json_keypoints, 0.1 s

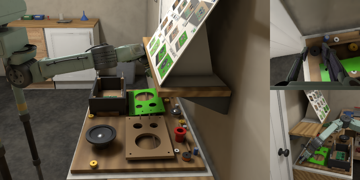R 873 249 46, 54 -9 -84, -16 -99 0, 42. Base. Camera 680 -913 590, 2 90 -44, 100 -2 0
{"arm": {"points": [808.7, 260.2, 146.5, 878.3, 280.3, 45.9, 868.2, 218.7, 45.9]}, "base": [0.0, 0.0, 0.000]}

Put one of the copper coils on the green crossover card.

{"arm": {"points": [808.7, 259.4, 146.7, 875.1, 260.6, 46.1, 871.5, 238.5, 46.0]}, "base": [0.0, -0.2, 0.000]}
